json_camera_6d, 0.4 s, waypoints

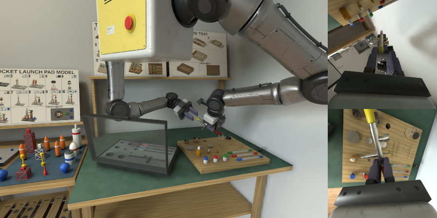R 235 87 809, 7 71 70, 75 -50 44, 11. L 158 34 887, 66 50 -57, 70 -67 23, 26. Base. Camera 422, 2 -98 -22
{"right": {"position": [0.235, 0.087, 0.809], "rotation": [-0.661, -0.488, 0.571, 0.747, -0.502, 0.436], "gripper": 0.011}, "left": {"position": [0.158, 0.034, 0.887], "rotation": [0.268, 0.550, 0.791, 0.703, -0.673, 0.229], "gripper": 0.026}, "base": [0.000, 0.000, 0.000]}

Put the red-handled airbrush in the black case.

{"right": {"position": [0.170, 0.118, 0.771], "rotation": [-0.780, -0.316, 0.540, 0.624, -0.447, 0.641], "gripper": 0.000}, "left": {"position": [0.132, 0.031, 0.967], "rotation": [0.093, 0.487, 0.869, 0.811, -0.542, 0.218], "gripper": 0.026}, "base": [0.000, 0.000, 0.000]}
